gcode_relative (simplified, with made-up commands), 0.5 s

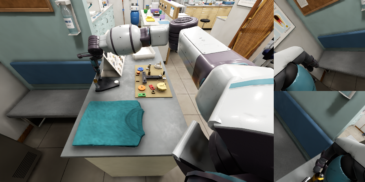R 848 -345 111, 0 1 -100, 95 -32 -1, 16, tips 21 40 153, 34 75 155, 9 77 154. L 720 174 467, 0 0 -100, -100 0 0, 119, tips 22 14 152, 30 -130 154, 6 -130 154. Base. Head -47 45. Camera 169 -60 569, 48 -51 -71, -73 -68 0

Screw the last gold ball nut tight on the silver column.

T1 G91 G1 X1.4 Y0.9 Z-0.6 A0.3 B0.1 C-53.4 S0.9
